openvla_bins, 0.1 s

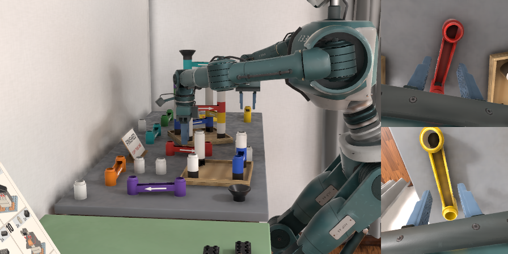R 263 -94 2384, 1 98 22, -99 -1 11, 45. L -18 41 1784, 1 98 22, 10 -22 97, 45. Base. Camera 486, -1 -98 -22

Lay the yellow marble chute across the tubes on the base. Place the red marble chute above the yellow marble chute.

128 137 130 128 128 128 103 128 136 129 128 128 128 105 128 128 128
